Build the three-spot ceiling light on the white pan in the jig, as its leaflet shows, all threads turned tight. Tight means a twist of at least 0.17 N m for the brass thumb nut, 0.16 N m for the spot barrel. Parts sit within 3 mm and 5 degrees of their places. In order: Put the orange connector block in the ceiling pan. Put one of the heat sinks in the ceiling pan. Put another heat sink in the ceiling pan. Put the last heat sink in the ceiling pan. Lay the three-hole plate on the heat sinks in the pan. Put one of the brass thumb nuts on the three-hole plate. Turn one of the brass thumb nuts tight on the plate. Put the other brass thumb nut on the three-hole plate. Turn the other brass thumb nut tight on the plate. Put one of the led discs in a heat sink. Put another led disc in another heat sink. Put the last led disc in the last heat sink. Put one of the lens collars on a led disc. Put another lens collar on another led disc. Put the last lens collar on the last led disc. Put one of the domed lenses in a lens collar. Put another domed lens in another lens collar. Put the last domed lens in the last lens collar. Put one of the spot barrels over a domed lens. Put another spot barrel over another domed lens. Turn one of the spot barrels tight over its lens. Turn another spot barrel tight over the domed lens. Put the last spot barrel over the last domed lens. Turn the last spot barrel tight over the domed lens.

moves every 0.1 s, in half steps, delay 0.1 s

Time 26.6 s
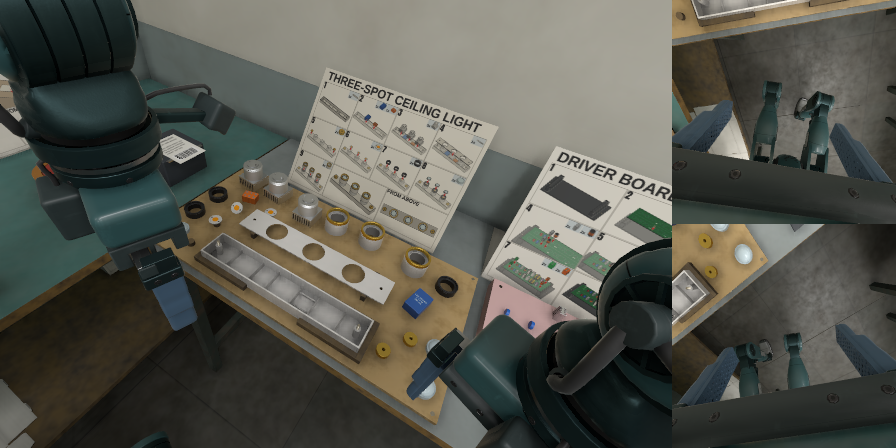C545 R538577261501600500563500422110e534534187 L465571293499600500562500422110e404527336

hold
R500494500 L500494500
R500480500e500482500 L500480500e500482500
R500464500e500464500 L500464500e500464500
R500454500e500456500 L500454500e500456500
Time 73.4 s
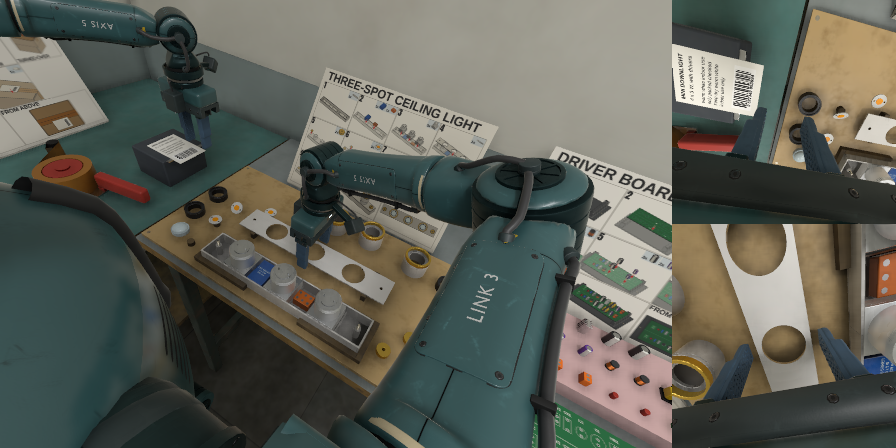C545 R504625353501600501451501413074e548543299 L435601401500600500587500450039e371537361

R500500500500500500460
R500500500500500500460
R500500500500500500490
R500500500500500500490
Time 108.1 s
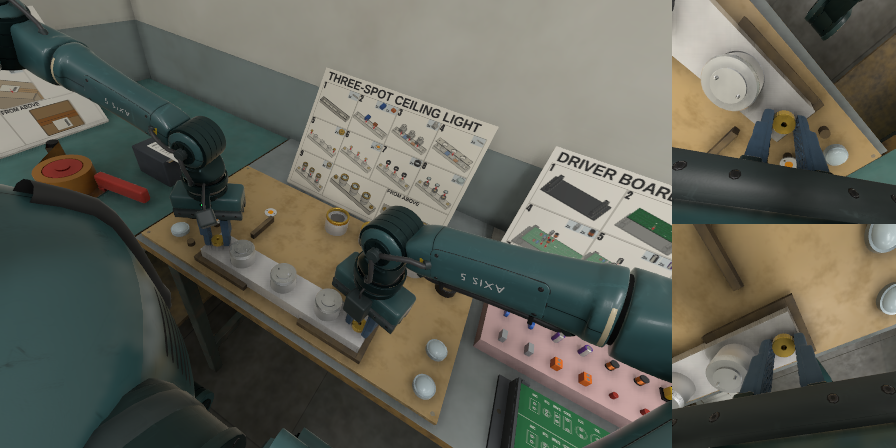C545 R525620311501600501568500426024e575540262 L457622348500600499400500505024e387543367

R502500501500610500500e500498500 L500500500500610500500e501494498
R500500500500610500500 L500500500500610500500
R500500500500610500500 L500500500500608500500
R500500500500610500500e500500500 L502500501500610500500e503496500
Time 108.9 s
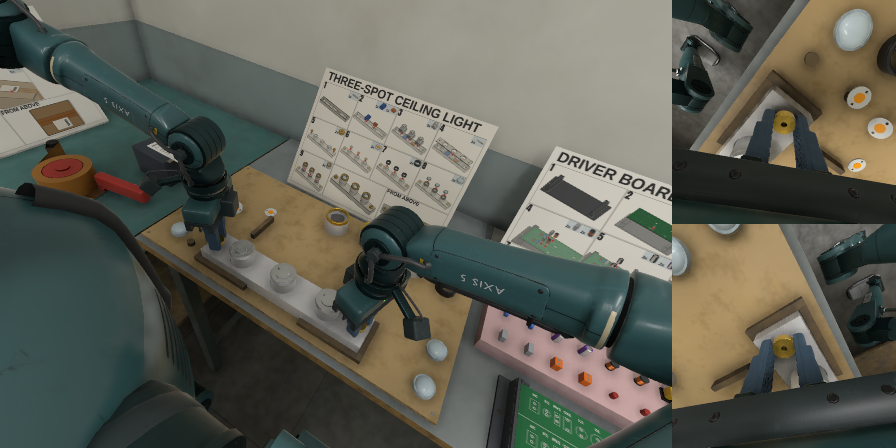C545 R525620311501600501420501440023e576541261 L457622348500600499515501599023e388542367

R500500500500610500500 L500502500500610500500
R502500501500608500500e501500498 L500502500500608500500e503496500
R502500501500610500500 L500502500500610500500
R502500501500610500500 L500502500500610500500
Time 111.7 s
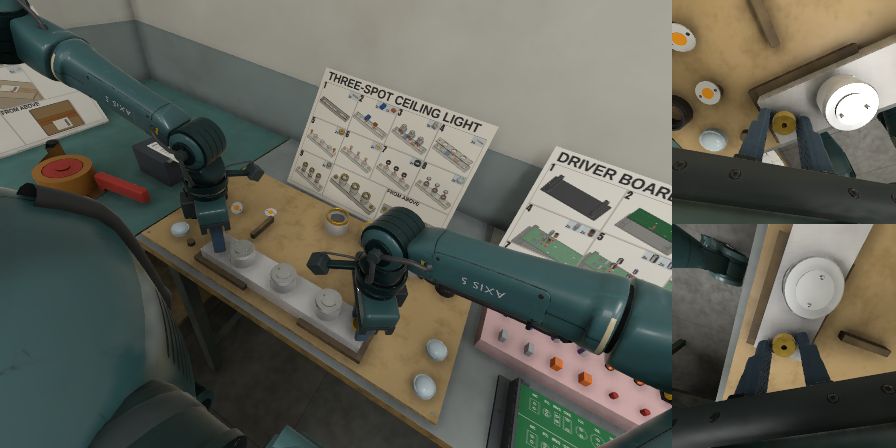C545 R525620311500600501482499598031e576542261 L457622348500600499547499412031e388540367

R500500500500390500500e499496502 L500498500500396500500
R500500500500390500500 L500500500500398500500
R500500500500390500500 L500502500500400500500e500498500
R498502499500390500500 L500500500500398500500
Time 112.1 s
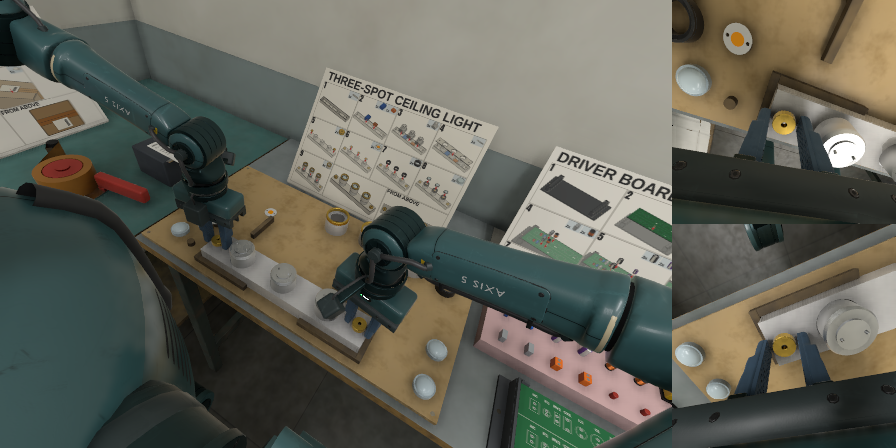C545 R525620311500600501415500553031e576542261 L457622348500600499596500471031e388541367

R500500500500390500500e498494503 L500500500500396500500
R500500500500390500500 L500500500500396500500
R500500500502392501500 L500500500500400500500
R500500500502392501500e500496500 L500500500500398500500e498500499
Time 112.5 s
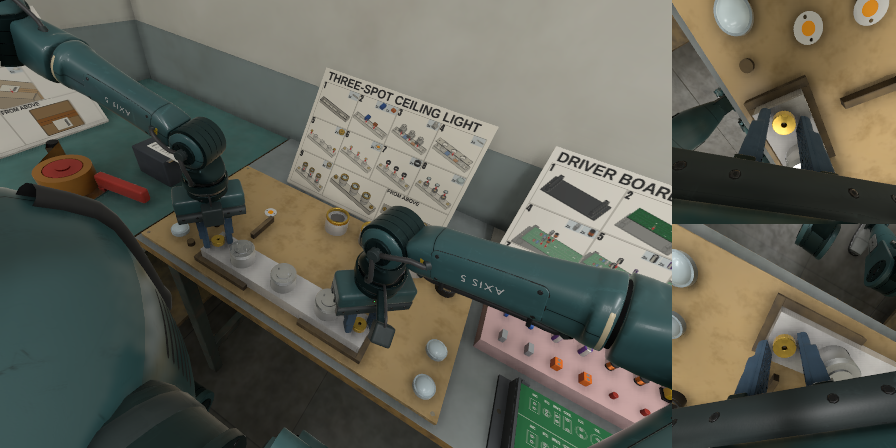C545 R525621311500600501404501472031e576541261 L457622348500600499588500547031e388541367

R500500500500390500500 L500500500500398500500
R500500500501390498500 L500500500500398500500
R500500500500392500500e499496502 L502500501500398500500e502500501
R500500500500390500500 L502500501500398500500
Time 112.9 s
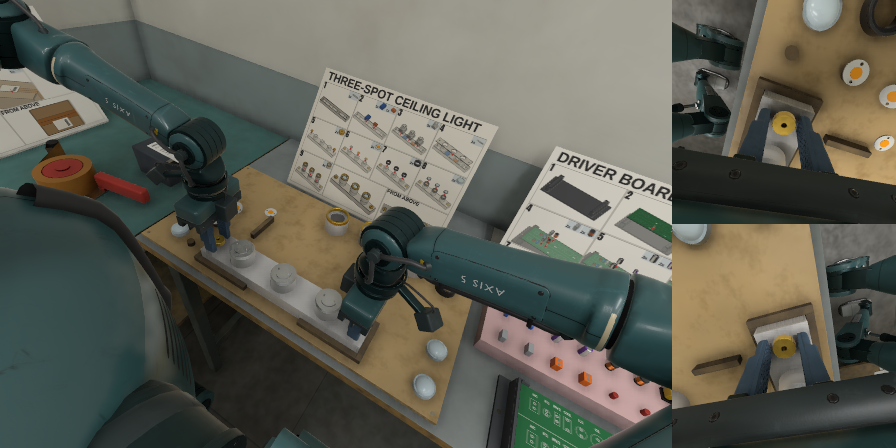C545 R525621311500600501456501410031e576541261 L457622348500600499530501596031e388542367

R500500500500390500500 L500500500500398500500
R500500500500392500500e499496502 L500500500500398500500e498500499
R500500500500390500500 L500500500500398500500
R500500500500390500500 L500500500500398500500
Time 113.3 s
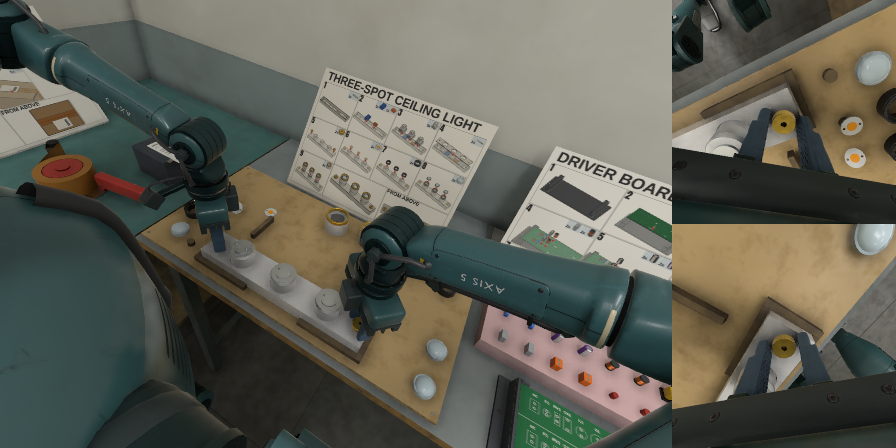C545 R525621311500600501538501407031e576540261 L457622348500600499453501588031e388542367

R500500500500392500500e499496502 L500500500500398500500
R500500500500390500500 L500500500502398501500
R500500500500390500500 L500500500502398501500e504498501
R500500500500390500500 L500500500500398500500
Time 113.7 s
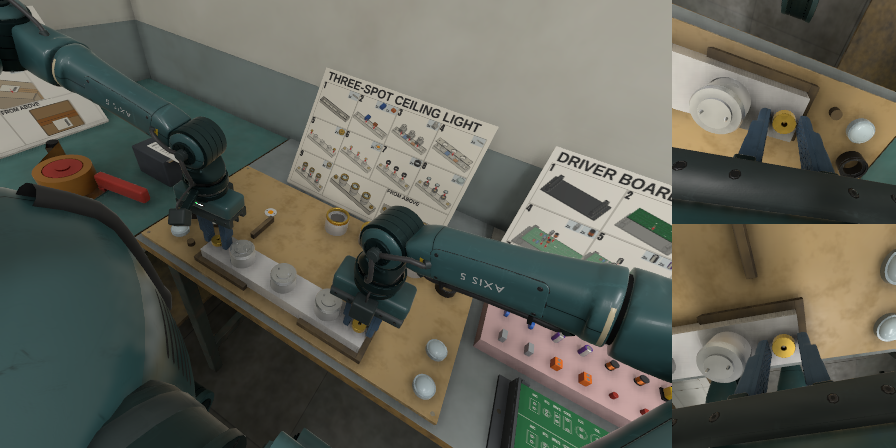C545 R525621311500600501594500466031e575540262 L457622348500600500405500531031e388543367

R500500500500390500500 L500500500500398500500
R500500500500390500500e499496502 L498500499500396500500e500500500
R500500500501408498490 L500500500500398500500
R500500500501484498500 L500500500500398500500
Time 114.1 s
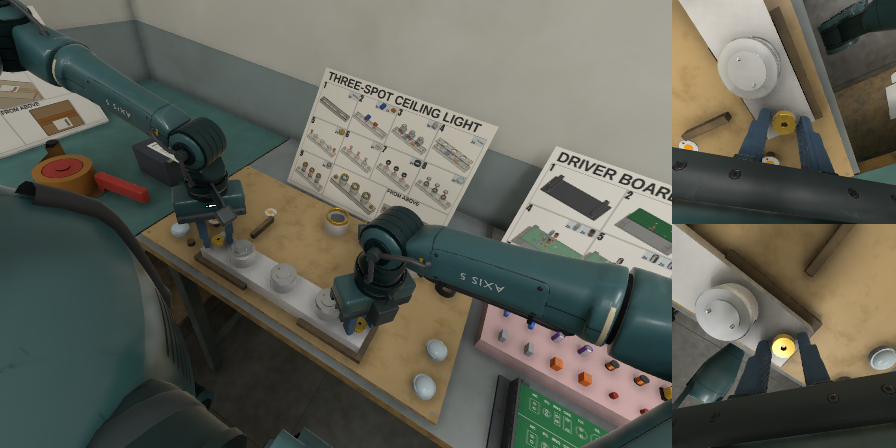C545 R525621311501600501589499545031e575540262 L457622348500600499411500455031e388543367

R500500500500566500500 L500502500500412500490
R500500500499602502500e500498500 L500500500500488500500e498496499
R500500500500608500500 L500500500500568500500
R500500500500610500497 L500500500500602500500
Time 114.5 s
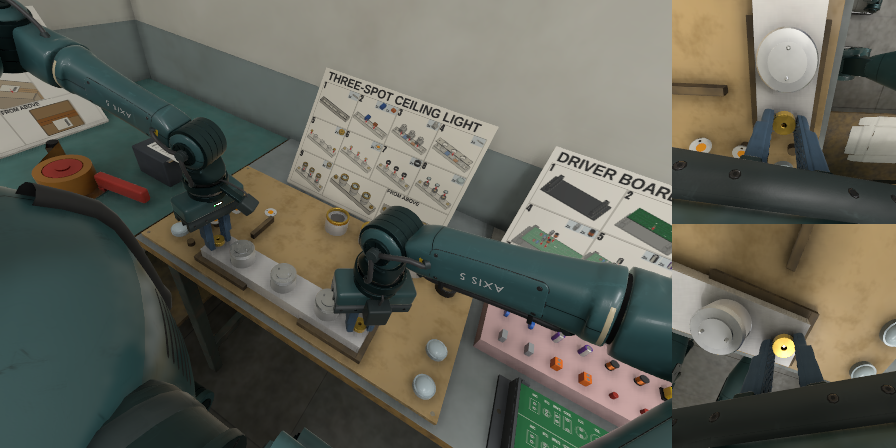C545 R525621311501600501599499490023e575540262 L457622348500600499422499437023e387544367

R500500500500610500500 L500500500500608500500e500494500
R502500501500610500500 L500500500500610500497
R502500501500608500500e501498498 L500500500500610500500
R502500501500610500500 L500500500500610500500
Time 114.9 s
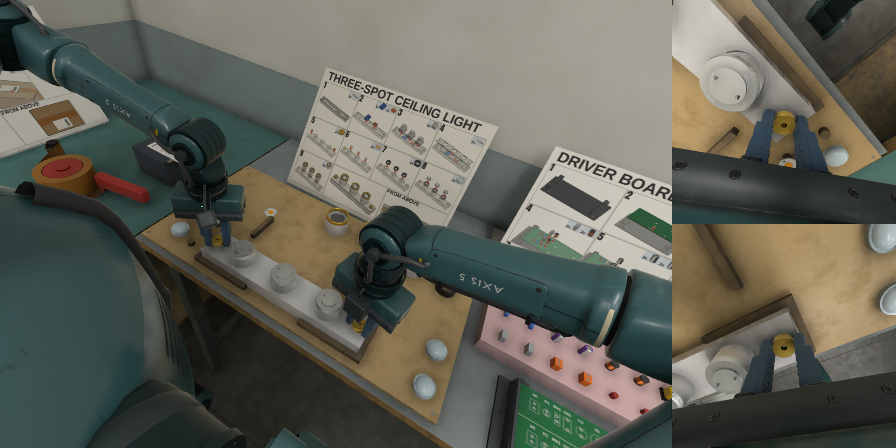C545 R525621311501600501567500426023e575541262 L457622348500600499400500505023e388543367

R502502501500610500500 L500500500500608500500
R502502501500610500500e500500500 L500500500500610500500e501494498
R502502501500610500500 L500500500500610500500
R500502500500610500500 L500500500500610500500
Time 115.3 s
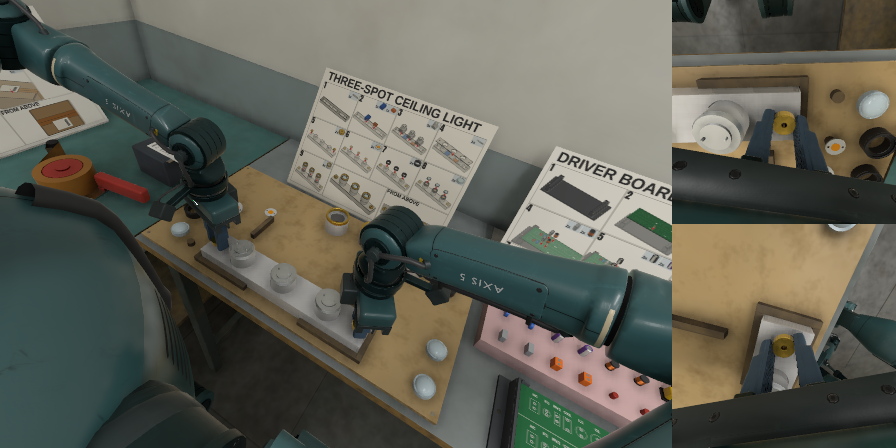C545 R525621311500600501480501402023e576541262 L457622348500600499445501583023e388542367

R501502498500610500500 L500500500500610500500e503496500
R501502498500610500500 L500500500500610500500
R500502500500608500500e500498500 L500500500500610500500
R500502500500608500500 L500500500500608500500
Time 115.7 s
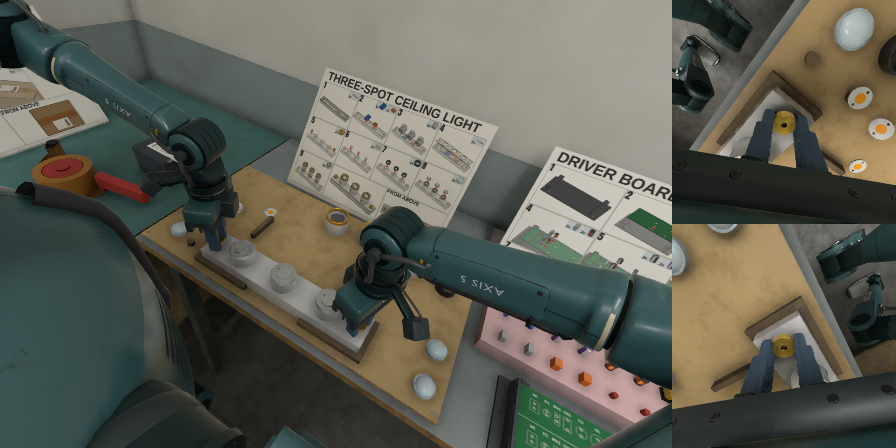C545 R525621311500600501420501441023e576542261 L457622348500600499515501599023e388542367

R500502500500610500500 L500500500500610500500e503494500
R501502498500610500500 L500500500500610500500
R501502498500610500500 L500500500500610500500
R500502500500608500500e500500500 L500500500500608500500e503496500
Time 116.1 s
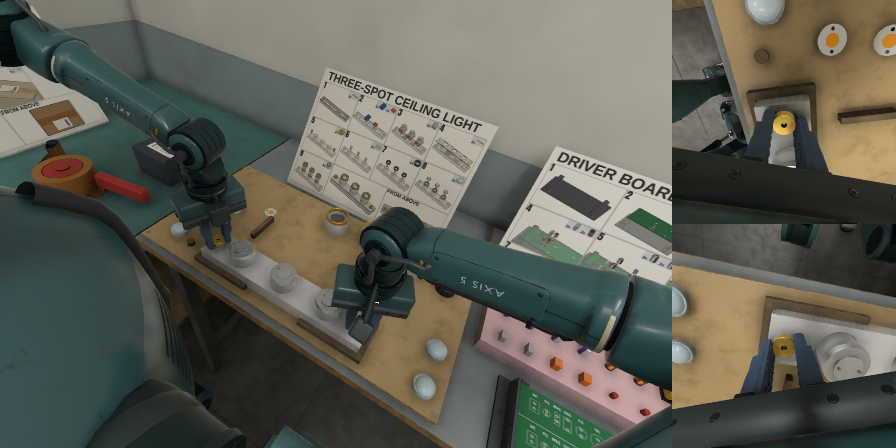C545 R525621311500600502402500520023e576542261 L457622348500600499583500555023e388541367

R500502500500608500500 L500500500500608500500
R500502500499610502500 L500500500500610500500
R500502500499610502500e500502500 L500500500500610500500
R500502500500610500500 L500500500500610500500e503494500
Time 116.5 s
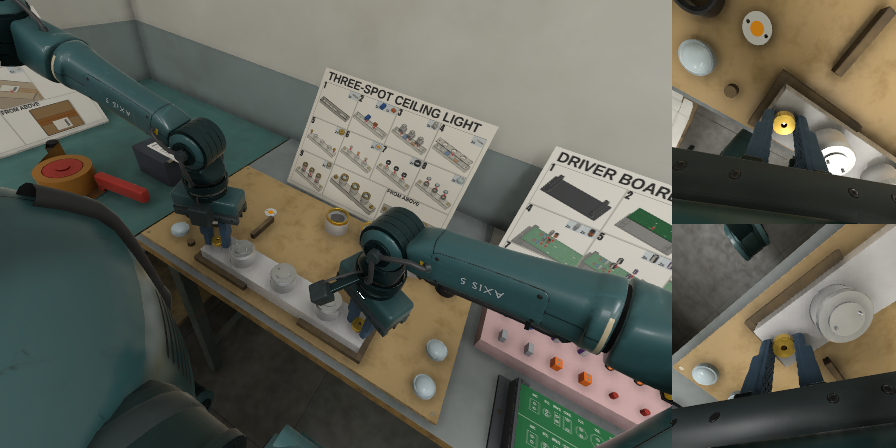C545 R525621311500600501449499586023e576543261 L457622348500600499597500475023e388541367

R500502500500610500500 L500500500500610500500
R500502500500608500500 L500500500500608500500
R500502500500600500500e500502500 L500500500500608500500e503496500
R500502500500562500500 L500500500500610500500
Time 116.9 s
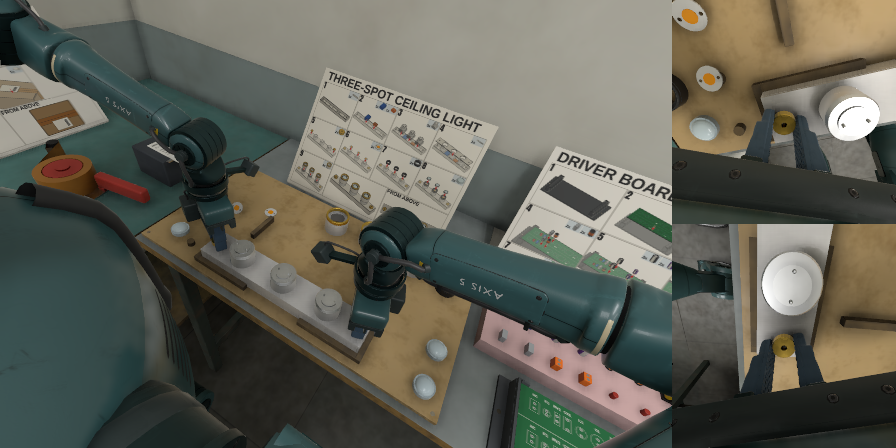C545 R525621311501600502537498593023e576543261 L457622348500600499538499407023e389540367

R500502500500522500500 L500500500500602500500
L500500500500562500500
L500500500500522500500
hold
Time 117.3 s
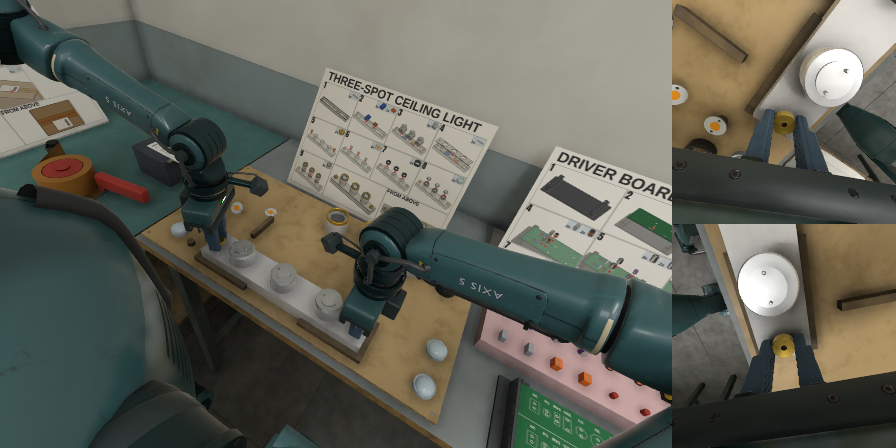C545 R525621311501600501546498589023e576543261 L457622348500600499489499401023e388541367

hold
R500502500500456500508 L500500500500454500508e503496500
R500502500500414500500 L500500500500408500500
R500500500500400500500 L502500501500392500500
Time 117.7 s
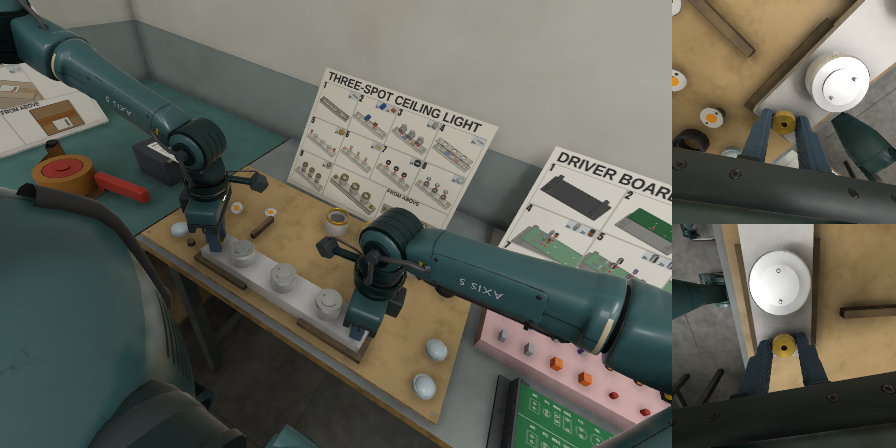C545 R525621311501600501525498597031e576543261 L457622348500600499513499401031e389540367

R500500500500398500500e499494502 L500500500500390500500e500500500
R500500500500398500500 L500500500500390500500
R500500500500396500500 L500500500500390500500
R500500500500398500500 L500500500500392500500
